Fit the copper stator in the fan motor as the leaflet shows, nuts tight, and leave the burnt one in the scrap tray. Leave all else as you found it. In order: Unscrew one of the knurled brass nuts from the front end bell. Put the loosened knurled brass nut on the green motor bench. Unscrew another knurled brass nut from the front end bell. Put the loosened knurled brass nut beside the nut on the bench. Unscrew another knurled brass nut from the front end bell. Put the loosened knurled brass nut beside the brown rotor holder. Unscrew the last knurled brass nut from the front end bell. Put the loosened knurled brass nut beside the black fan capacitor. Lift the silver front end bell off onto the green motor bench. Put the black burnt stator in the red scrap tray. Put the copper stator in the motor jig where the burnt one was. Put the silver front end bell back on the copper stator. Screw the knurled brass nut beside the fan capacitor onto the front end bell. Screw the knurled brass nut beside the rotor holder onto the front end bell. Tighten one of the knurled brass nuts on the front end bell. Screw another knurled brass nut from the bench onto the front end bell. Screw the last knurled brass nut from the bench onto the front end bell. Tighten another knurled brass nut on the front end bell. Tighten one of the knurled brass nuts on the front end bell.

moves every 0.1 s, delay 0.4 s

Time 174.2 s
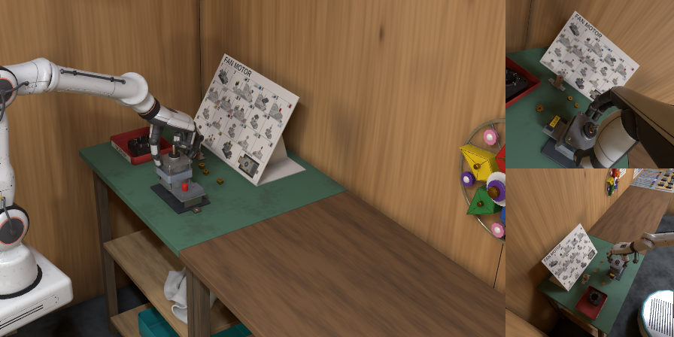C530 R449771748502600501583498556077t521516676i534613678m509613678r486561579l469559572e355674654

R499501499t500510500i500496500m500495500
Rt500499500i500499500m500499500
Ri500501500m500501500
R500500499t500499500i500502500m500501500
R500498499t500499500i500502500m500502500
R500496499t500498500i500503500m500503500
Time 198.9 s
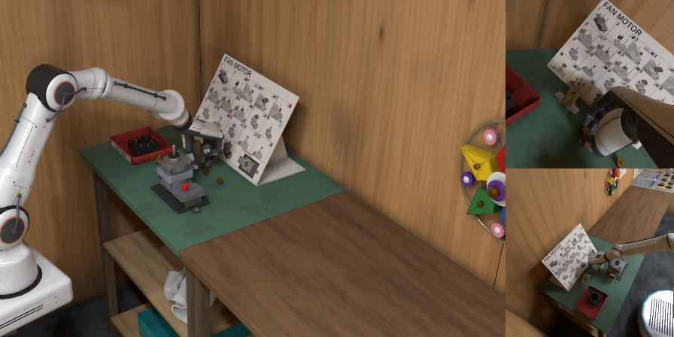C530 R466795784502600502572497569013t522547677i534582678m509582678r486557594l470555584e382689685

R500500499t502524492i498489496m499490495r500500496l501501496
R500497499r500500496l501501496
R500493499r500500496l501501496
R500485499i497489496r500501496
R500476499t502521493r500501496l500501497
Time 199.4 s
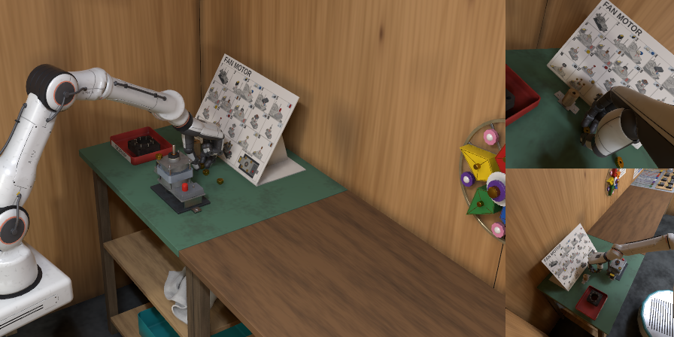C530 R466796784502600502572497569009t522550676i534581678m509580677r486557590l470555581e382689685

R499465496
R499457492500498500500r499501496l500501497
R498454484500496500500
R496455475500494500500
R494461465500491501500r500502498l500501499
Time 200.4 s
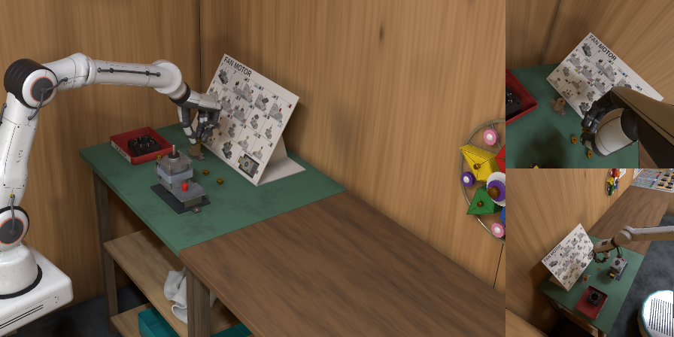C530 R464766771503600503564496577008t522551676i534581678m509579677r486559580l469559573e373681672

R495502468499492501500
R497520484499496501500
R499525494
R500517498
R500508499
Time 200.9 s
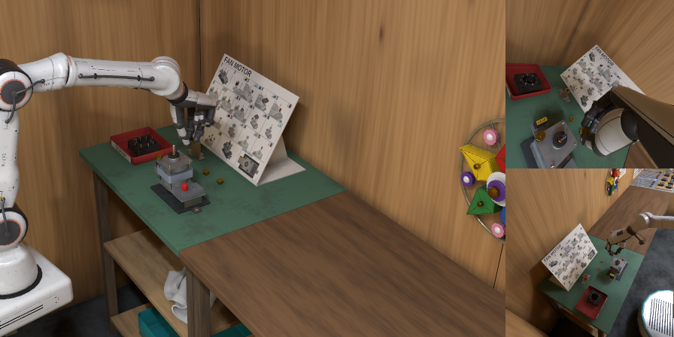C530 R460755747503600504547495588008t522551676i534581678m509579677r485561580l469559573e363676658

hold
hold
R499499499
R499500499
R500502500
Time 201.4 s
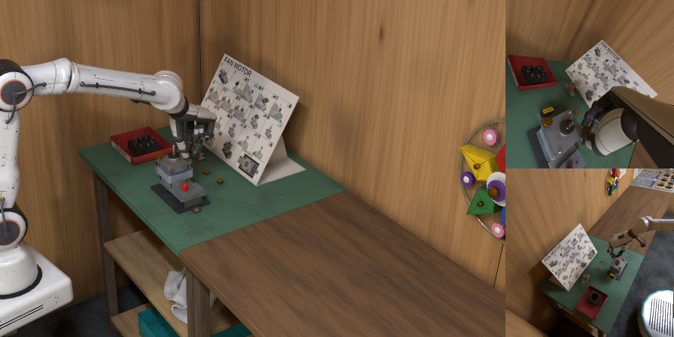C530 R460764745502600503545496589008t522551676i534581678m509579677r485561580l469559573e364676658

R500503500
R500504499
R500504499
R500504499
R500504499
R500504499
R500504499
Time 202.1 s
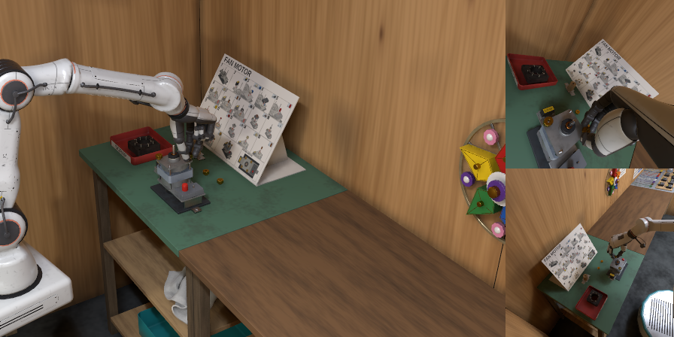C530 R460766745502600503545497589008t522551676i534581678m509579677r485561580l469559573e364676658

R500503499
R500499499
hold
hold
hold
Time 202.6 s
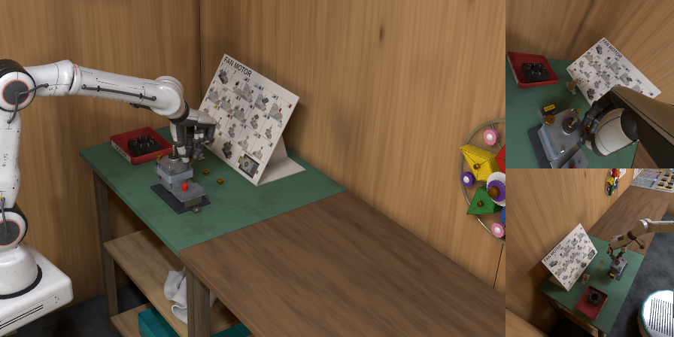C530 R460768745502600503545496589008t522551676i534581678m508579677r485561580l469559573e365676658

hold
hold
R500499499t502517495i498490497m500493497
Rt501507498i499496499m500497499
Rt500499500i500501500m500501500
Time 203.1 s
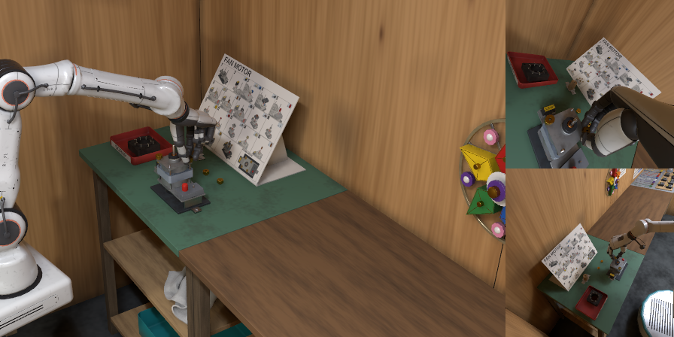C530 R460768745502600503545497589008t522551676i534581678m508579677r485561580l469559573e365676658

R500499499t500499500
R500499500499499501500t500499500i500502500m500502500
R500500501497499502500t500498500i500502500m500502500
R501500504t500495500i500505500m500506500r500499501l500499501
R502500507t499489500i500510500m500512500r501497504l500499502
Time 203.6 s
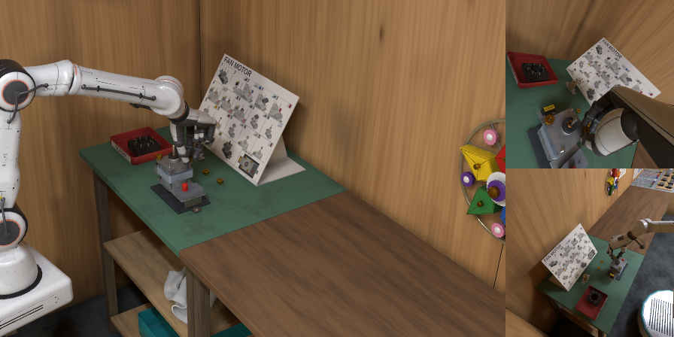C530 R460768745502600503545496589010t522549677i534582678m509580678r485561580l469559573e365676658

R503499510t500488499i500510500m500511500r501495506l501497507
R503500512t500491499m500507500r500498509l501499505
R499499511l501499503
R494499509r500500503l500500502
R494499511t501506499r500500503l500500502
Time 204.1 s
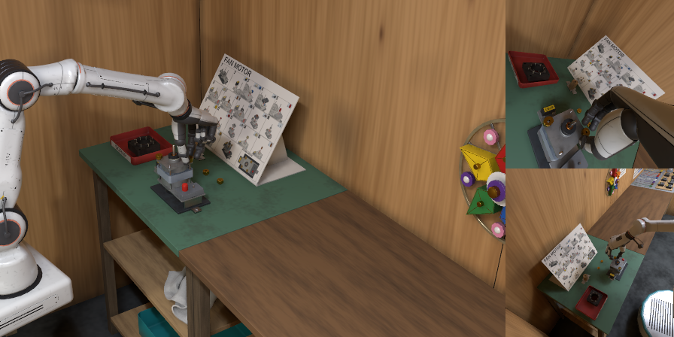C530 R460768747500600500544500590025t521542677i534589678m509588678r486560581l468558574e367677660

R498499513t502509499r500500503l500500502
R503499511t501511499r500500503l501500502
R507499506t500512499r500500502l501500502
R510499498t498512499l501500502
R512499492t496507499l500500502
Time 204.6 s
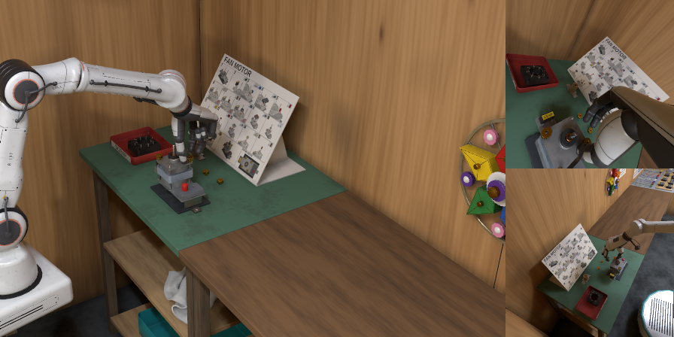C530 R460768752500600500544500590046t521527677i534595678m509595678r486557590l469556580e369678663

R513499489l500499502
R512499488t487503500
R510499484
R506499481t481492502l501500500
R498501484t486484503
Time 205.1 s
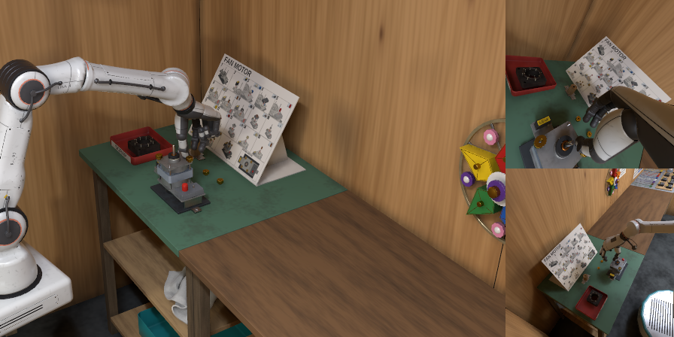C530 R462768755499600500545500589034t531539676i534595678m509595678r486557594l470556583e372679665

R492500491t492482503
R489499500t501491501
R489499506t507499500
R490500508t508502500
R491499509t509505500
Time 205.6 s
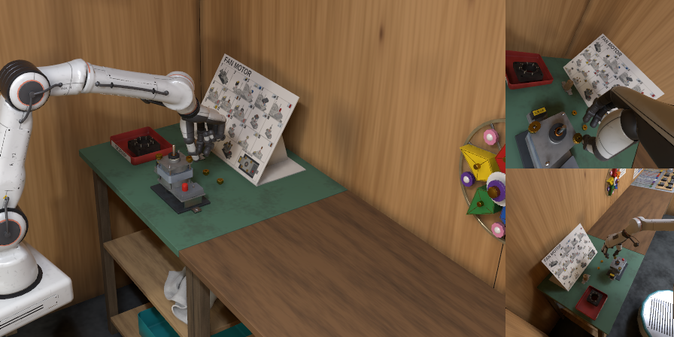C530 R465768749500600501545500589030t515543676i534595678m509595678r486557594l470555584e371678662

R493499512t511509500
R497499515t510513499
R504499512t506515498
R508499506t502512498
R510500497t499507498
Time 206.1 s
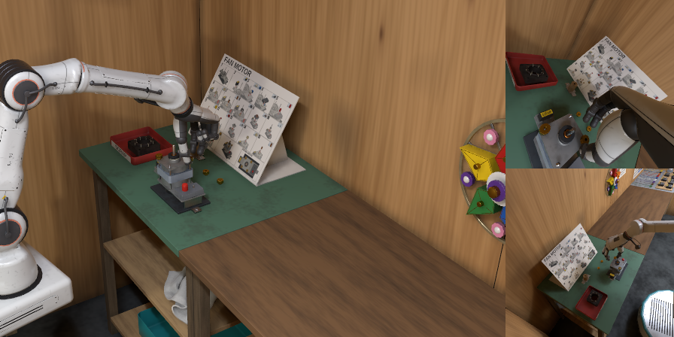C530 R461768751500600500544500590045t515529677i534595678m509595678r486557594l470556584e369677662

R510499492t496498500
R509499490t494494501
R509499488t492490502
R506500485t490487502
R502501483t489483503
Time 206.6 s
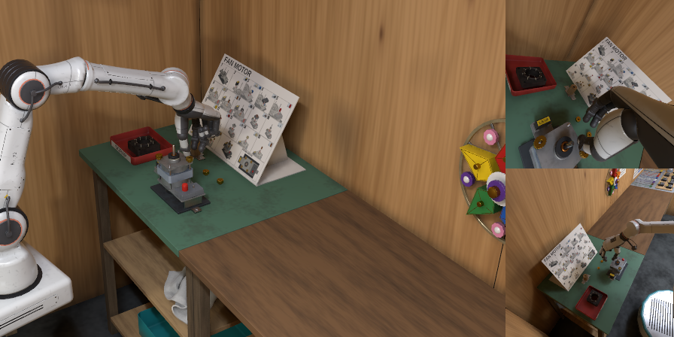C530 R462768755500600500544500590029t527544676i534595678m509595678r486557594l470556584e372679665

R496501484t490477504
R491501490t496476504
R489500500t500489501
R489499506t504504500
R490499508t505509499
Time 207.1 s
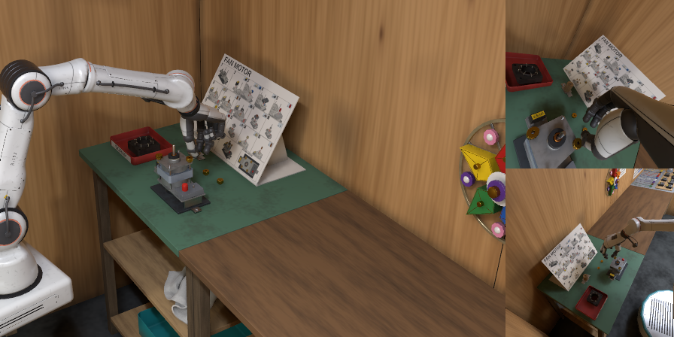C530 R466768751500600501545499590023t520550674i534595678m509595678r486557594l470556584e372678663

R491499508t504509499
R494499512t505510499
R498499514t505513499
R504499511t503515498
R508499505t500513498
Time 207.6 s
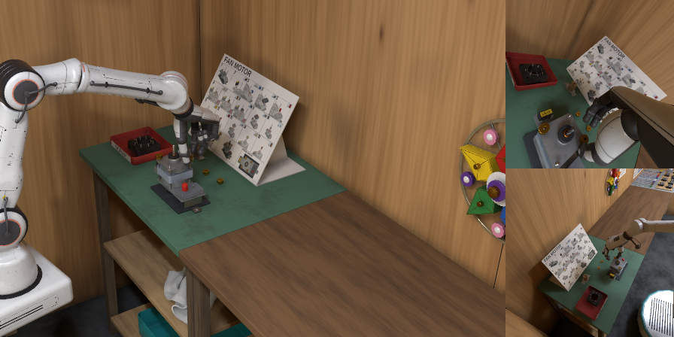C530 R461768750500600500544500590044t517529677i534595678m509595678r486557594l470556584e369677662

R511499498t499509498
R511499492t497503499
R511499490t494500500
R510499488t493495501
R506500485t492491502
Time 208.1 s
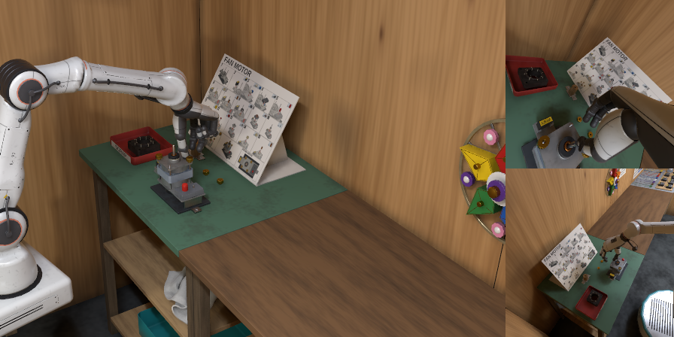C530 R461768756500600500544500590032t525542676i534595678m509595678r486557594l470556584e371678664

R501501484t493487503
R496500486t495482504
R491500492t500482503
R489500500t502488501
R490499505t503496500
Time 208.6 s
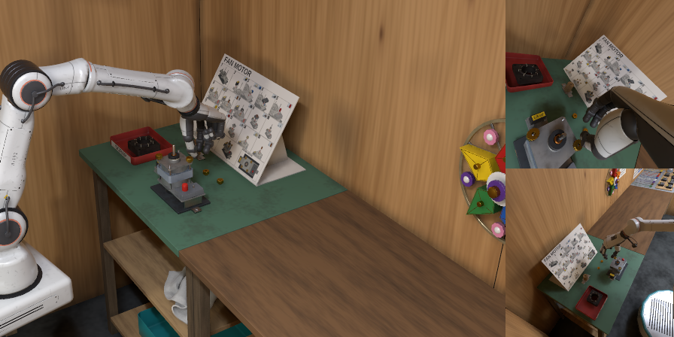C530 R466768752500600501544500590020t523553673i534595678m509595678r486557594l470556584e372679664

R494499504t504502500
R497499502t504506500
Rt504508500
Rt505509499
Rt505511499
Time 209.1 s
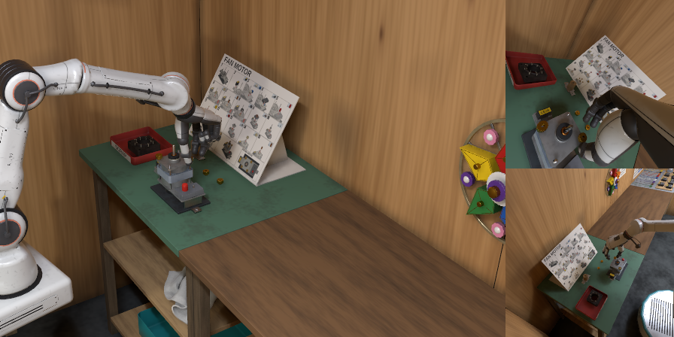C530 R462768749500600500544500590043t517530677i534595678m509595678r486557594l470556584e369678662

R497499503t505512498
R494499507t505513498
R494499511t505514498
R497499515t504516497
R503499512t501514497
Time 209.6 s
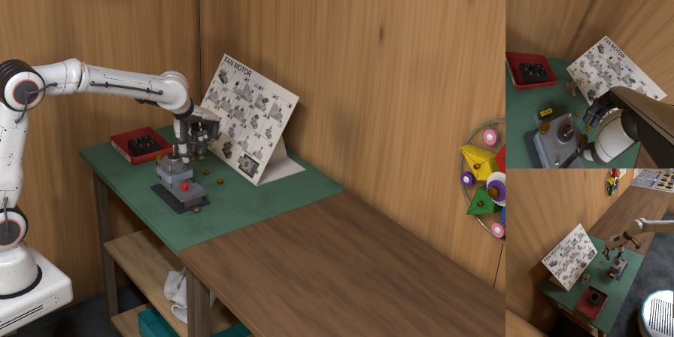C530 R462768750500600500544500590043t519531678i534595678m509595678r486557594l470556584e369677662

R507500507t499509498
R509499499t497497501
R510499494t496492502
R509499491t497492502
R509500488t495490502
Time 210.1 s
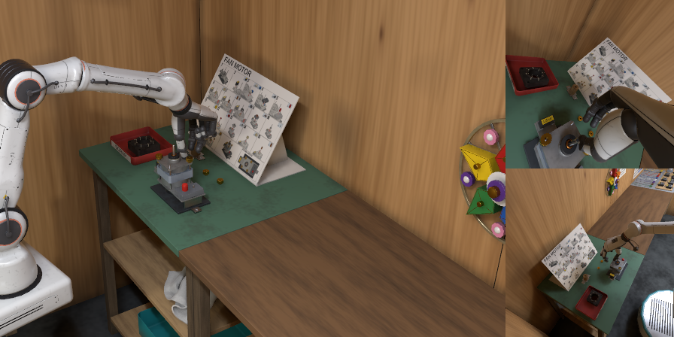C530 R460768755500600500544500590029t525545675i534595678m509595678r486557594l470556584e370678664

R507501485t494487502
R503502483t492483503
R497501484t491478504
R492501487t495474504
R489500497t500484502
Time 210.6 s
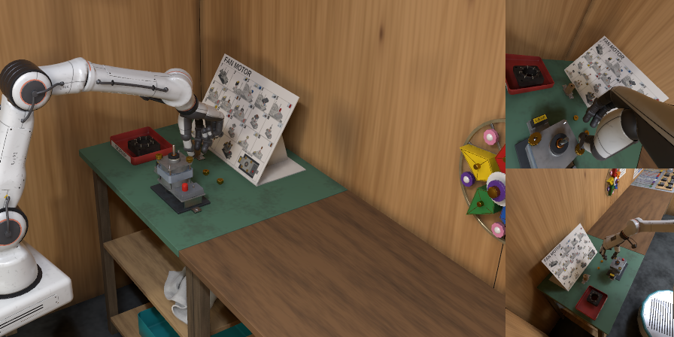C530 R465768754500600501545500590025t526549675i534595678m509595678r486557594l470556584e373679664

R489499505t503501500
R489499508t504509499
R491500508t503510499
R494499510t503510499
R497499514t504512498
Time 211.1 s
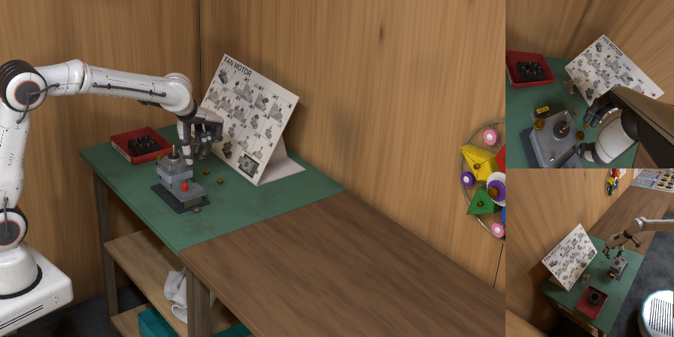C530 R464768748500600501544499590046t517527678i534595678m509595678r486557594l470556584e370678662

R502499512t503515498
R507499507t500514498
R510499500t498511498
R511499494t497505499
R512499490t495501499
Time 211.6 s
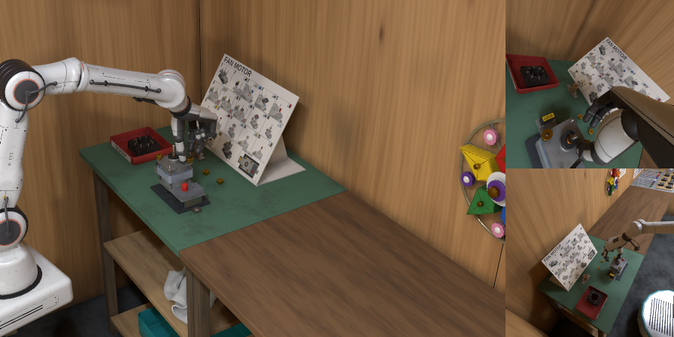C530 R459768754500600500544500590044t523530678i534595678m509595678r486557594l470556584e369678663

R511499489t494496501
R507500486t493492502
R502500484t494488502
R497500485t494483503
R492500490t498482503
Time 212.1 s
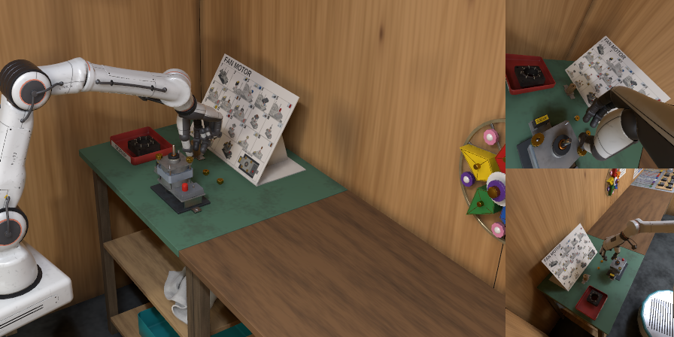C530 R464768754500600500544500590025t526549674i534595678m509595678r486557594l470556584e372679665

R490501498t501486503
R489500504t503492502
R490499507t504500501
R490499508t505505500
R493499511t505508499
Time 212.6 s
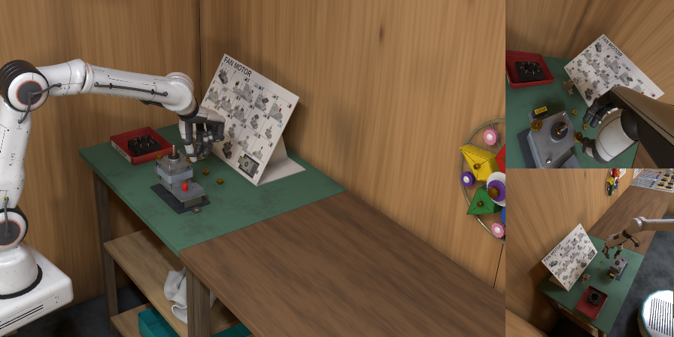C530 R465768748500600501544499590035t516538676i534595678m509595678r486557594l470556584e371678662

R497499514t505511498
R502499512t504513498
R507499507t501513498
R510498500t499512498
R511499493t497506499
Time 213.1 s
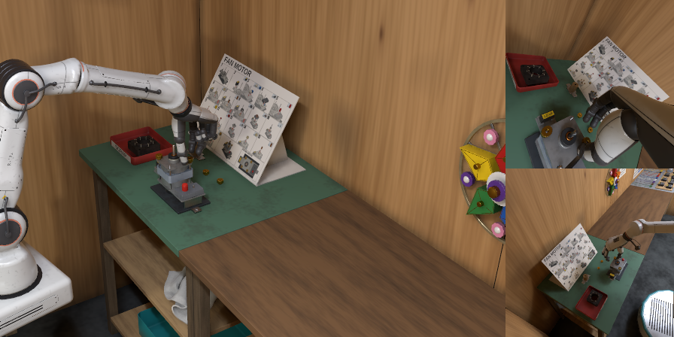C530 R460768752500600500544500590046t519528678i534595678m509595678r486557594l470556584e369677662

R511499490
R511499489t492498500
R509499486t490493501
R504501483t490488502
R499500484t490483503
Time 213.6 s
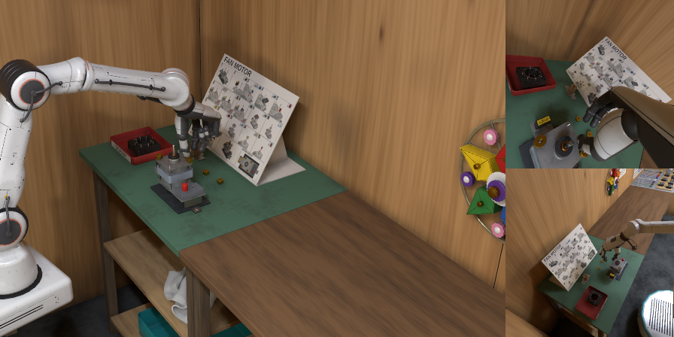C530 R462768755499600500544500590029t528545675i534595678m509595678r486557594l470556584e372679665

R494500487t490477505
R491499492t489470506
R489498497t490463508
R491498498t493457508
Rt497453508
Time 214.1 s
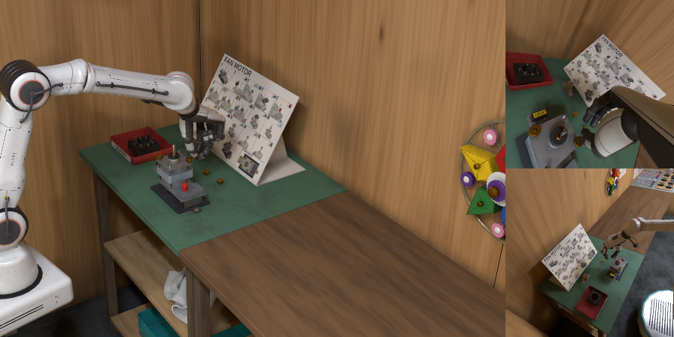C530 R465769751500600501545499589015t525559671i534595678m509595678r486557594l470556584e372678663

Rt500449507
Rt502445506
Rt504442506
R496500493t506442506
R500499498t508442505
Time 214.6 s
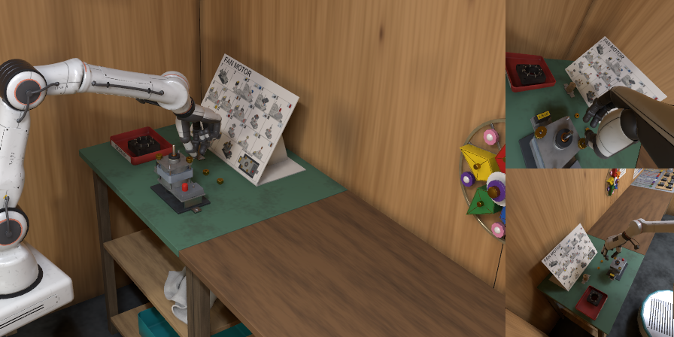C530 R463768752501600501544498590014t516559671i534595678m509595678r486557594l470556584e370678662

R504498503t509443505
R506495505t510447503
R505491504t509453502
R501486500
R498486494499499501500
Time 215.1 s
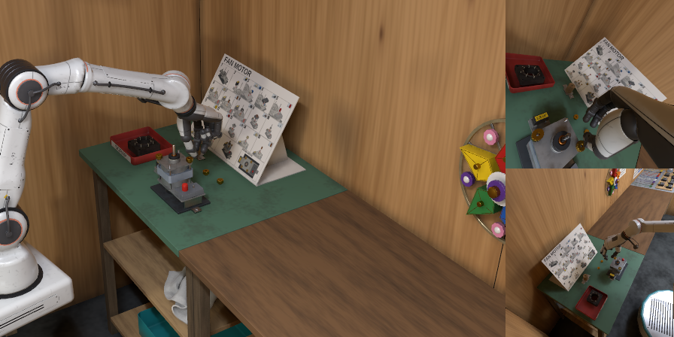C530 R464768753501600502544498590022t518551674i534595678m509595678r486557594l470556584e371678663

R498493493500495500500t496505500
R497498493500490500500t494531500
R495501492500486501500t494533499
R494500490500483501500t497521498
R494499489501482500500
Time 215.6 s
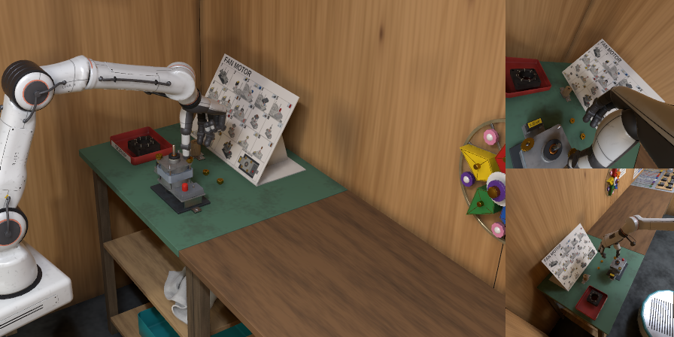C530 R466763755500600501543499590072t528501677i534595678m509595678r486557594l470556584e373679665

R494499488502482500500
R494499488501482501500
R493500489501482501500t500501500
R494501489501483501500
R494504490500485501500
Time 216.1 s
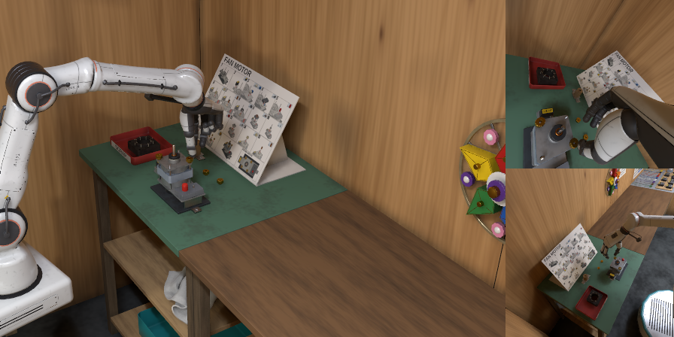C530 R464763751500600502518498598037t521536677i534595678m509595678r486557594l470556584e376680665

R496511493500490501500
R498516496500495501500
R499511498
R499503499
hold
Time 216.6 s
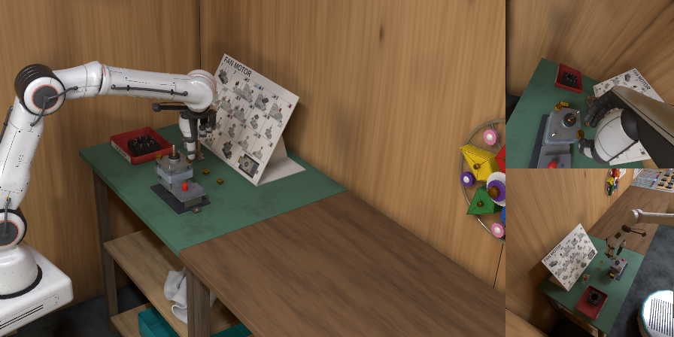C530 R460764746500600504486496599036t521538676i534595678m509595678r486557594l470556584e381682665

hold
Rt500503500i499496500m500497500
Rt500504500i499495500m500496500
Rt500504500i500495500m500496500
Rt500504500i500495500m500496500
Rt500504500i500495500m500496500
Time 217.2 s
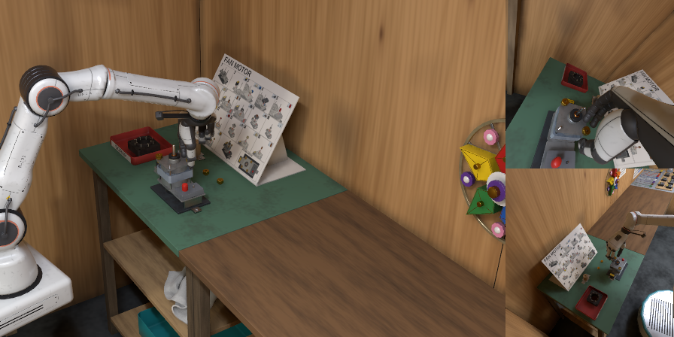C530 R460768745499600504482496598036t521538676i534595678m509595678r486557594l470556584e383683665

Rt500504500i500494500m500496500
Rt500504500i500494500m500496500
Rt500504500i500494500m500496500
Rt500504500i500499499m500495500
Rt500499500i500500499m500495500
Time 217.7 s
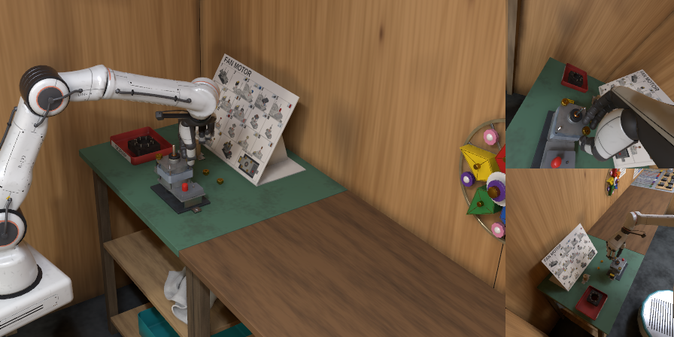C530 R460769745499600504482496598023t522544676i534587678m509589678r486557594l470556584e383683665

Rm500495500
Rt500509498i499494499m500497499r500500499
Rt502521494i498489497m500492496r500500496l500500497
Rt503530490i497485495m499488493l501500496
Rt502523492i497488496m499490495r500500496l501501496
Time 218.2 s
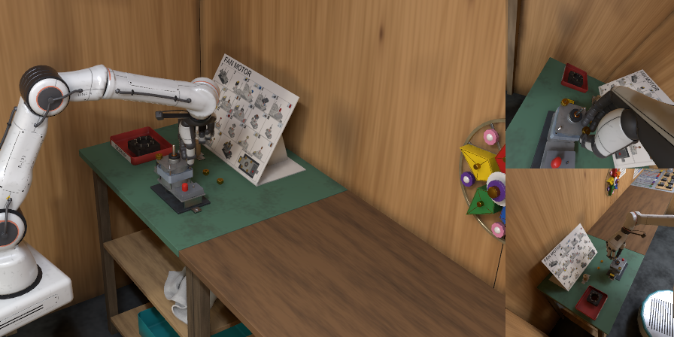C530 R460768745499600504482496598014t522547677i534584678m509582678r486557594l470556584e383683665

Rt502523492i497487495m499489495r500500496l501501496
R500499499500502499500i497486495m500490495r500500496
R500499499500509499500r500501496l500501497
R500499499500516500500t502524491r500501496l500501497
R499499499500519500500t502526491i497485495m500489495r499501496l500501497
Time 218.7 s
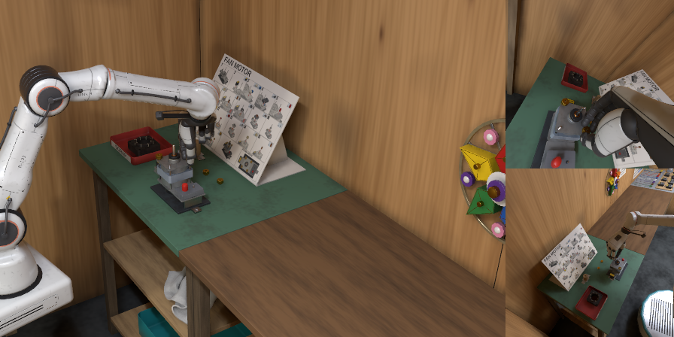C530 R460769745499600504482496598009t522551676i534582678m508580677r486557590l470556581e383683665

R499499499500495499500t502527490i497484494r499501496l500501497
Rl500501497
Rm499488494r500502498l500501498
hold
hold
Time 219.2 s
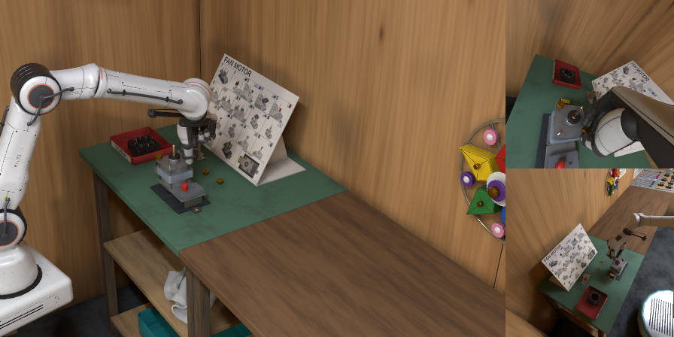C530 R460769745499600504501496600009t522551676i534582678m509580677r486558583l470558575e377680663

Rt501523492i497487496m499490496r499501499
R500498499t500510497i499495498m500496498r500501500
Rt500499500i500501500m501500500r500499500
Rt500499500m500501500r500499500
R499497499t500498500i500501500m500502500
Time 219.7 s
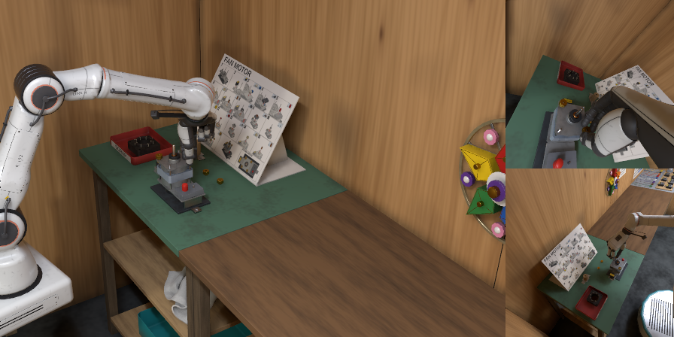C530 R460769745500600504490496599008t523551676i534581678m509580677r486559580l469559572e380681664

R499494499t500498500i500501500
R499487499t500496499i499504499m500505499r500500501l500500501
R499480499t499491500i500511499m500511500r500497504l500499502
R494471501t499491500i499511500m500511500r500499508l501497507
R486467502r500499506l501498505
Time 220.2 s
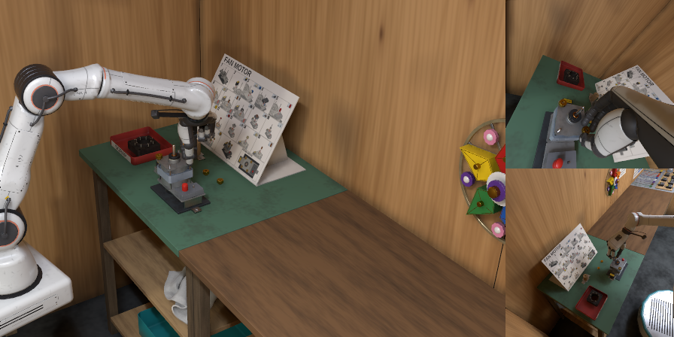C530 R460768745500600503490497599013t523549677i535583679m509582678r486559580l469559572e380681664

R472479505499501500500t499497500m500503500r500500504l502497505
R460496508498502501500r500500503l501498504
R456510509498502501500r500500503
R460515508498502500500r500500503l500500503
R473519505r500500503
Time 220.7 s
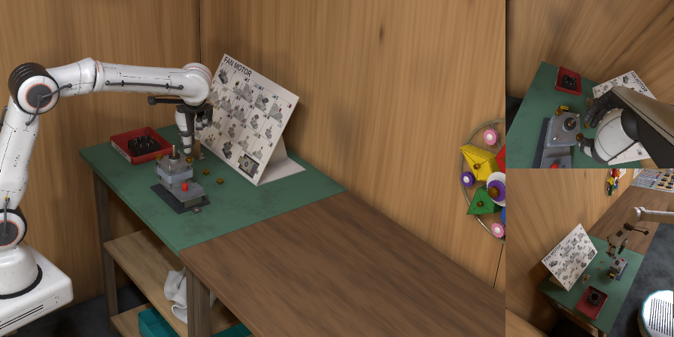C530 R457757746500600504490496599034t522539676i534595678m509594677r486557587l469556578e376680663

R486521502500501500500r500500503l500501502
R496520499
R499515499
R500508499
hold
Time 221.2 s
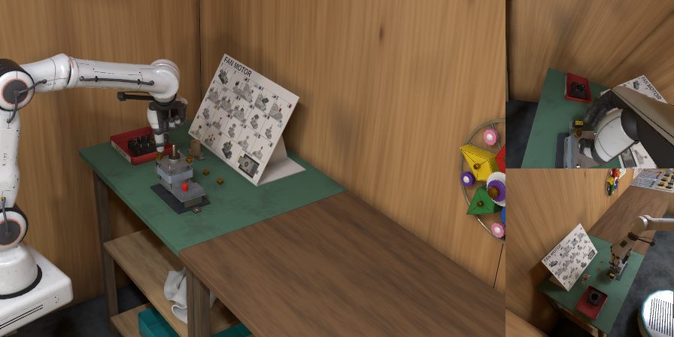C530 R438761750500600500493500600036t521538676i533595678m509595678r486557592l470555583e364676659

R500499499
hold
R500499500
R499499503
R499499506
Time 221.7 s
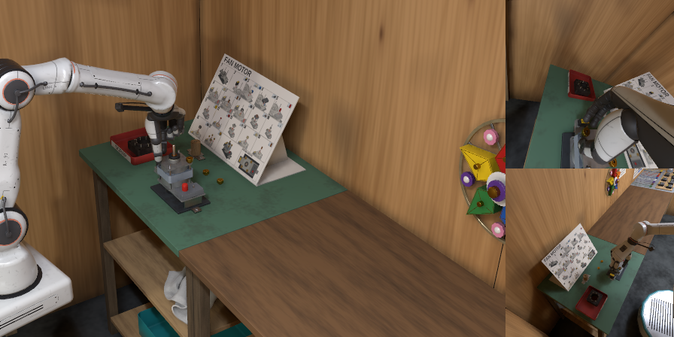C530 R437768750500600500494500600036t521538676i533595678m509595678r486557594l470555584e364676659

R498499510
R496500512
R493499509
R490499506t501507500
R489500508t503510499
R490500512t505514499
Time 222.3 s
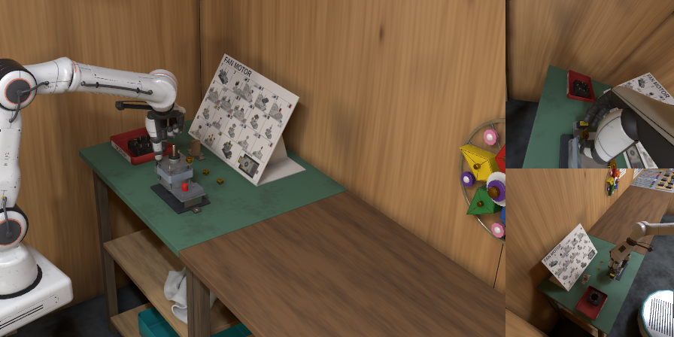C530 R437768753500600500494500600038t521536676i533595678m509595678r486557594l470555584e365676660

R495500513t505518498
R502500511t503520497
R510499504t499513497
R513499498t498500500
R513499496t498494501
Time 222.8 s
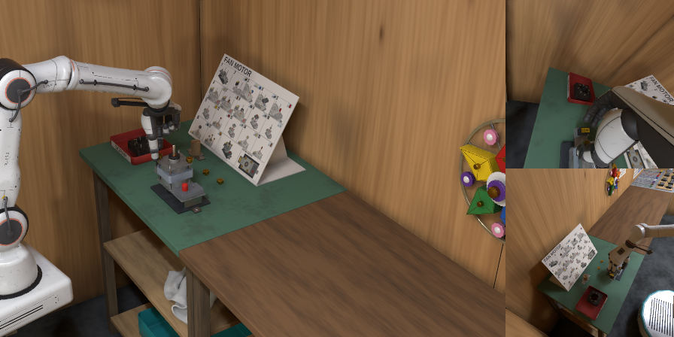C530 R433768757500600499494501600048t521526678i533595678m509595678r486557594l470555584e364676661

R511500495t497490502
R510500490t496488502
R509501486t494485503
R505501485t491480504
R499502486t490475505
